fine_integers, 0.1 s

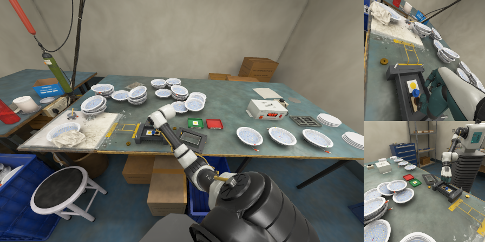R 594 -351 87, 9 0 -100, 100 1 9, 10, tips 17 29 107, 18 65 108, 6 43 74, -10 40 66, -22 39 60. Base. Head -45 38. Camera 89 -65 643, 51 -56 -66, -70 -71 5
59381,-35062,8662,21707,21856,968,967,1712,2936,10660,1765,6464,10777,638,4341,7421,-973,4006,6624,-2155,3916,5984,0,0,0,-7843,6615

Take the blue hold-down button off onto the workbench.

59748,-35014,7769,21710,21853,968,945,1715,2980,10589,1707,6447,10793,635,4343,7432,-974,4008,6636,-2136,3917,5990,3,-6,1,-7836,6615
